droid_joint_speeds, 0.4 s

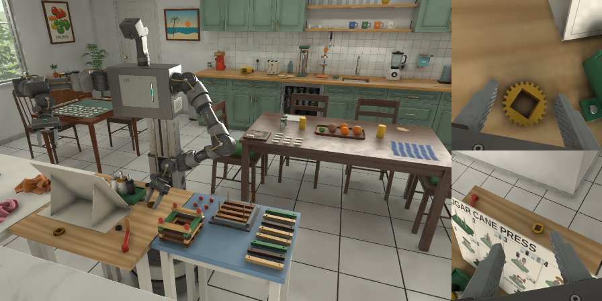R joints 86 63 -81 130 -54 -20 -66, 532 -254 366, 58 41 -70, 58 -82 -1, 53. L joints 32 41 -97 112 12 -52 -122, 390 141 16, 52 -32 -79, -52 -85 0, 66. Torso joints 915. Base. Camera 1569 828 880, -89 -22 -40, -24 97 -1

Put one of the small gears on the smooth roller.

[0.00, 0.00, 0.00, 0.00, 0.00, 0.00, 0.00, 0.52, 0.00, 0.00, 0.00, 0.00, 0.00, -0.01, 0.00, 0.97, 0.000, 0.000, 0.000, 0.000]
